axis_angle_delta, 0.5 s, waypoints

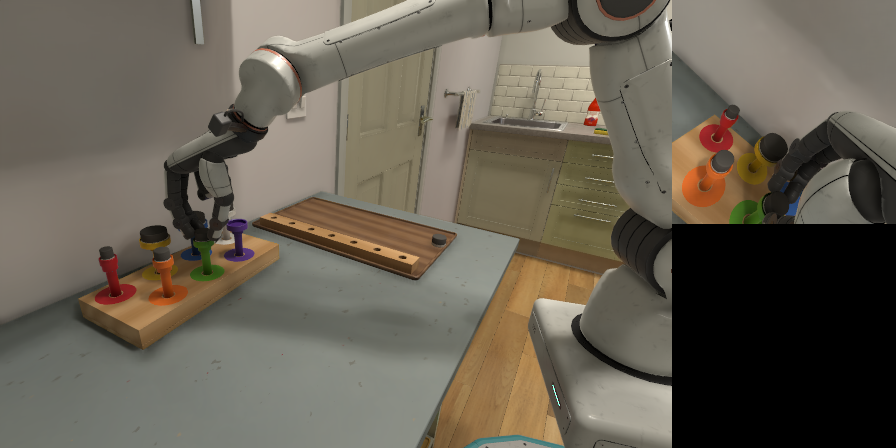R 780 78 980, 4 0 -100, 99 -11 4, 21, tips 21 45 176, 34 88 178, 8 88 178, -14 61 79, -31 59 72. Base. Camera 405 593 1248, 24 -89 -39, -96 -27 3

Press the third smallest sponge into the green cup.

position: 0.4 -0.1 0.0; rotation: 0.03 0.92 -0.39 0.1; gripper: 4.5; thumb: 0.0 -1.2 0.0; index: 0.0 1.2 0.0; middle: 0.0 1.3 0.0; ring: 0.0 -0.3 0.8; little: 0.1 -0.3 0.7
base: 0.0 0.0 0.0
